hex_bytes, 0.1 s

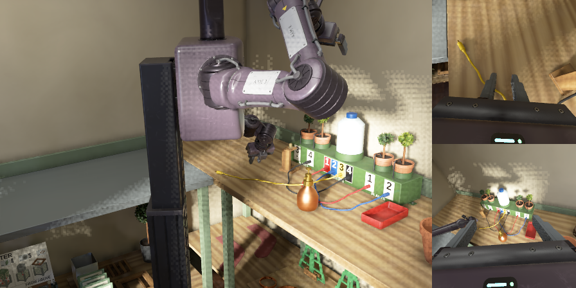R 297 136 1235, 42 50 76, 84 11 -54, 110. L 147 673 1770, -18 78 60, 96 1 28, 28. Base. Camera 758, -1 32 95, 100 4 0

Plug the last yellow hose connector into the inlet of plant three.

80080080080080080000086374386D89180675BBE1800800800
